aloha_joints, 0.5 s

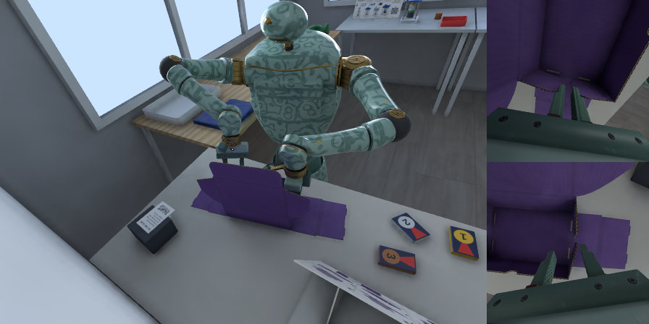R joints 132 27 -126 117 96 -63 89, 524 -109 889, 37 6 -93, 33 -94 7, 45. L joints 96 28 -85 91 120 -112 11, 549 125 860, 0 1 -100, -100 -4 0, 13. Torso joints 221. Base. Camera 1076 256 1508, -66 -38 -65, -37 91 -15
[1.676, 0.496, -1.483, 1.588, 2.092, -1.959, 0.200, 0.11, 2.296, 0.475, -2.202, 2.039, 1.682, -1.107, 1.549, 0.41, 0.221, 0.000, 0.000, 0.000]

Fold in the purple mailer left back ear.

[1.659, 0.492, -1.482, 1.575, 2.076, -1.949, 0.184, 0.13, 2.278, 0.459, -2.232, 2.142, 1.449, -1.204, 2.116, 0.41, 0.221, 0.000, 0.000, 0.000]
